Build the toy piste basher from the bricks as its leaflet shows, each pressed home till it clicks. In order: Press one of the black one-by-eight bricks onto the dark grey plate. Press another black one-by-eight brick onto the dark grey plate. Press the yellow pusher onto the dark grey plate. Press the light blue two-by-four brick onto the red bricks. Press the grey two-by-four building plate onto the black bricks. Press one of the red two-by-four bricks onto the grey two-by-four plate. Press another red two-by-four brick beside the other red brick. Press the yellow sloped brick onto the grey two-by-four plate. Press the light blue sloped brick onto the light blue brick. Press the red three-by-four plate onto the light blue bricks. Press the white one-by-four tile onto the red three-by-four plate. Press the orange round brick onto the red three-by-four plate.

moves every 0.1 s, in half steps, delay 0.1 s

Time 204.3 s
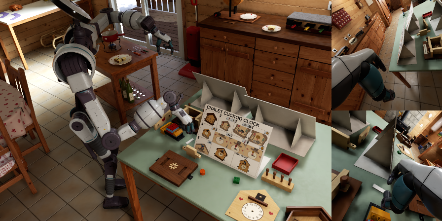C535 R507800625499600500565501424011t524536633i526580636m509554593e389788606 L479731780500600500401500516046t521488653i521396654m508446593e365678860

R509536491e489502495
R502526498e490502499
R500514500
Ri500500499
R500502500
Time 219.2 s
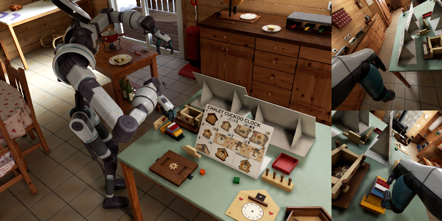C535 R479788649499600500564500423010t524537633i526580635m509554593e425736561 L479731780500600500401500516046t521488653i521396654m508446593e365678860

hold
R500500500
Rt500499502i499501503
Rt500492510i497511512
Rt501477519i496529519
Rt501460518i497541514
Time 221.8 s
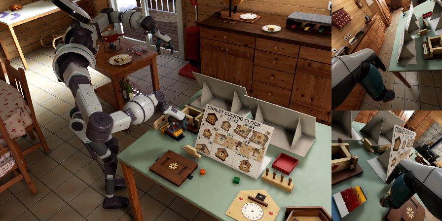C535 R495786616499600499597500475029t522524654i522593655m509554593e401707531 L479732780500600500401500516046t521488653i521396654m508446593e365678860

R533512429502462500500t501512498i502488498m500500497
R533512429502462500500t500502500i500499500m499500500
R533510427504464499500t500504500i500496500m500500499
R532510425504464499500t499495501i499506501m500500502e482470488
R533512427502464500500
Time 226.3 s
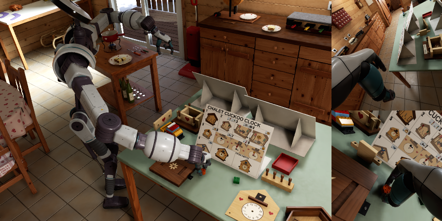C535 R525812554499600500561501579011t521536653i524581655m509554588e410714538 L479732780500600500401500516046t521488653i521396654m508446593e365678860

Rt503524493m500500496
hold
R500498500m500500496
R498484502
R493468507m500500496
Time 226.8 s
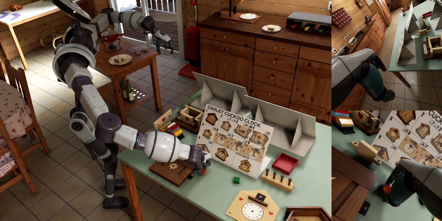C535 R525812555499600500561501579011t521536653i523581655m509554582e410714538 L479732780500600500401500516046t521488653i521396654m508446593e365678860

R474460520500502500500
R452460537m500501498
R432464552500504500500e438446456
R421466561502506498500e434442456
R416470566502506500500
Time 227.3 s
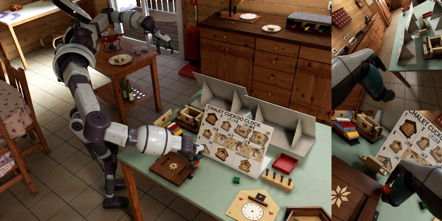C535 R514802563500600499563501578012t521536653i523581655m509555579e400705530 L479732780500600500401500516046t521488653i521396654m508446593e365678860

R417474570502504500500
R421478575502504500500
R426476579502504502500
R435474585502506502500
R446474592502506500500
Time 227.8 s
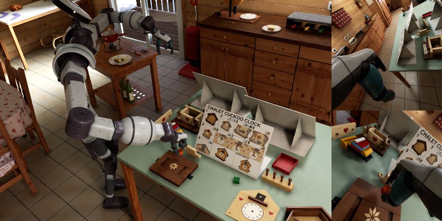C535 R493795583500600499567501575012t521536653i523581655m509555579e385692523 L479732780500600500401500516046t521488653i521396654m508446593e365678860

R459476600500504500500
R474476604500504500500
R488476609502506502500
R498476607502506502500
R505478608502504500500e549528520
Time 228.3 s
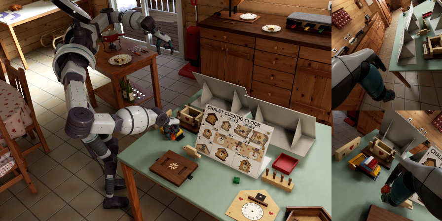C535 R484788613500600499571501571012t521536653i523581655m509555579e387694523 L479732780500600500401500516046t521488653i521396654m508446593e365678860

R506478606500504500500
R505484600500504500500
R504494590500504500500
R506502572500504498500
R504512556
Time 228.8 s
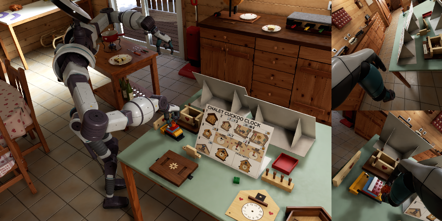C535 R486785636500600499573501568012t521536653i523581655m509555579e398702529 L479732780500600500401500516046t521488653i521396654m508446593e366678860

R500522530
R500524512
R500516500
R500506500
hold
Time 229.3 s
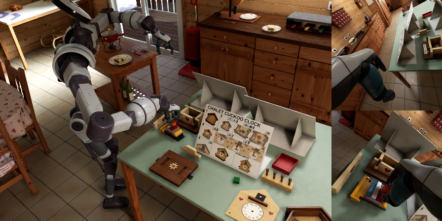C535 R486789642500600499574501568012t521536653i523581655m509555579e403708533 L479732780500600500401500516046t521488653i521396654m508446593e365678860

R500500500500502500500
hold
hold
R500508500
R500516502500498500500
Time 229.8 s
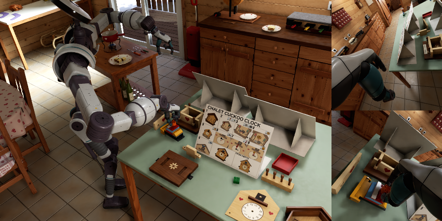C535 R486789642500600499574500567012t521536653i523581655m509555579e403708533 L479732780500600500401500516046t521488653i521396654m508446593e365678860

R500518502
R500514500
hold
hold
R500500500
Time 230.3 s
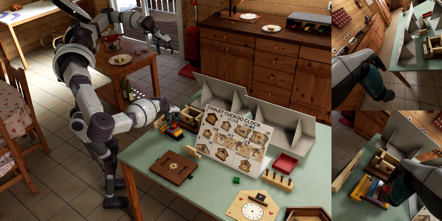C535 R486793642500600499574500568012t521536653i523581655m509555579e403709533 L479732780500600500401500516046t521488653i521396654m508446593e365678860

Rt504524492m500501500
hold
R500502498
R500502498500502500500
hold
R500502500
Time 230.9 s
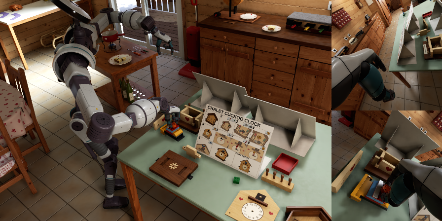C535 R486793642500600499574501567012t522536653i523581655m509556579e403709533 L479732780500600500401500516046t521488653i521396654m508446593e365678860

hold
R500504500
R500506500
R500510500
R500512500
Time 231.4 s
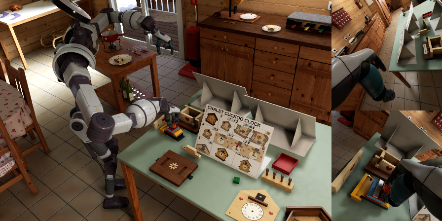C535 R486794642500600499574500567012t522536653i523581655m509556579e403710533 L479732780500600500401500516046t521488653i521396654m508446593e365678860

R500514500
R500516500
hold
R498512498
R498510498
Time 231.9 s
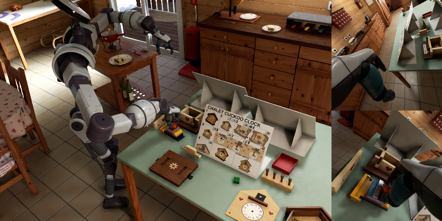C535 R486794642501600500574499567013t521535653i523580654m509556579e403710533 L479732780500600500401500516046t521488653i521396654m508446593e365678860

R500508498
hold
hold
R500504500497500504500
R500500500
R500500500497500504500
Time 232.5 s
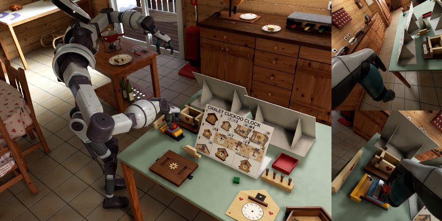C535 R486794642500600499574501567013t522535653i523580655m509556579e404710534 L479732780500600500401500516046t521488653i521396654m508446593e365678860

Rt502525493
hold
hold
R500500502
R502498502
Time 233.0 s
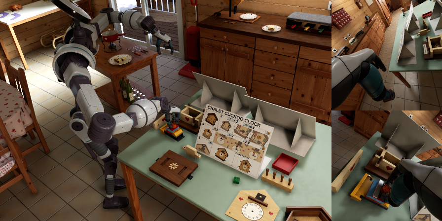C535 R486794642498600498574503567013t521535653i523581655m509556579e404710534 L479731780500600500401500516046t521488653i521396654m508446593e365678860

hold
R500500500
hold
R498504500
R500508500e504496501
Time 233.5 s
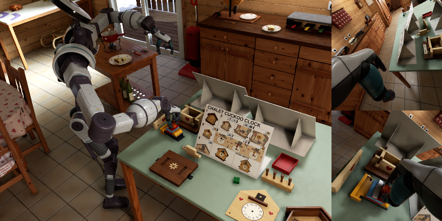C535 R486794642498600498574503567013t521535653i523581655m509556579e404710534 L479731780500600500401500516046t521488653i521396654m508446593e365678860

R500510500
R500514500
R500518498
hold
hold
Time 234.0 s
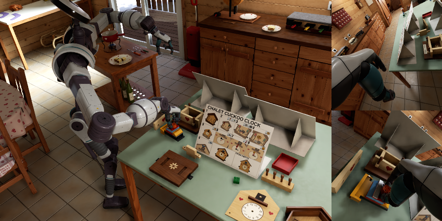C535 R486794642499600499574502567013t521534653i523580654m509556579e405709534 L479732780500600500401500516046t521488653i521396654m508446593e365678860

R500514500
R500512500
hold
hold
R500506498
R500502498498502502500
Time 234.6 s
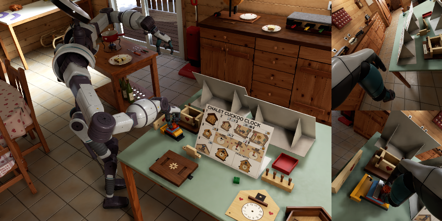C535 R486794642499600498574502567013t521535653i523580655m509556579e404709534 L479732780500600500401500516046t521488653i521396654m508446593e365678860

R500502500
hold
hold
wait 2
R500500500
R500498498498502500500
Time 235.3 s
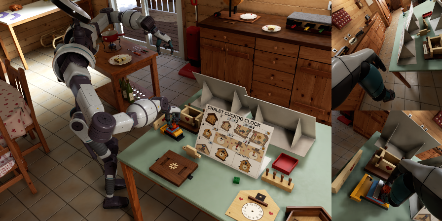C535 R486794642498600498575503566013t521535653i523580655m509556579e405709534 L479731780500600500401500516046t521488653i521396654m508446593e365678860

hold
hold
R500502500
R500504500
R500508500
R500510500
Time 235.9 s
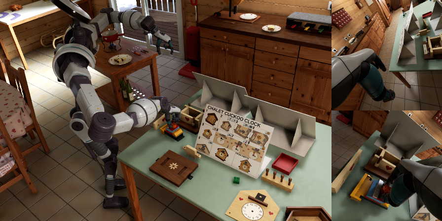C535 R486794642498600497575503566013t521535653i523580655m509556579e405709534 L479731780500600500401500516046t521488653i521396654m508446593e365678860

R498514500
R498518500
hold
R498518498
R498516498
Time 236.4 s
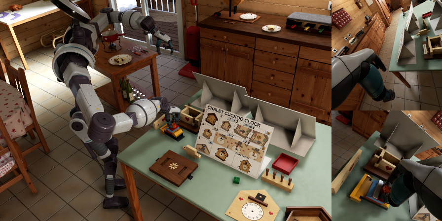C535 R486794642499600498575502566013t521534653i523579654m509556579e404710534 L479732780500600500401500516046t521488653i521396654m508446593e365678860

R498512500
hold
hold
R498506500496500501500
R498502500492500501500
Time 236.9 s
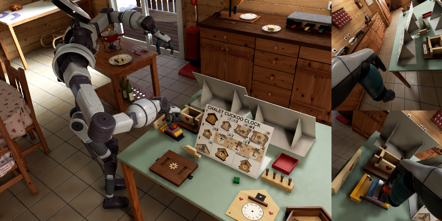C535 R486794642500600497576502566013t521534653i523580654m509556579e404710534 L479732780500600500401500516046t521488653i521396654m508446593e365678860

R498502502494500501500
R498504502496500501500
hold
hold
hold
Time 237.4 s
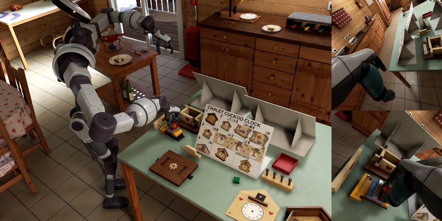C535 R486794642500600494576504565013t521534653i523580655m509556579e405710535 L479731780500600500401500516046t521488653i521396654m508446593e365678860

R500502500
R500500500
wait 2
R500502500
R500504500
R500508500
R500512500
R498516498
R498520498
